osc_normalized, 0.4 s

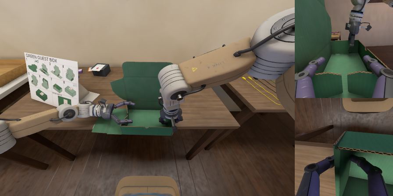R 393 -118 37, 17 -17 -97, 2 99 -17, 22, tips 0 -18 144, 0 21 146. L 426 85 80, -1 -100 -6, -100 1 0, 91, tips 0 54 146, 0 -53 147. Base. Head 0 44. Camera 113 2 485, 72 0 -70, 0 -100 0

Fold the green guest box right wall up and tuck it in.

[0.001, 0.001, -0.001, 0.000, 0.000, 0.000, 1.00, 0.000, 0.040, -0.009, 0.000, -0.044, -0.013, 0.009, -0.004, 0.033, 0.014, 0.000, -0.003, -0.44, 0.000, -0.007, 0.001, 0.000, 0.006, 0.001, 0.000, 0.000, 0.000, 0.000, 0.000]
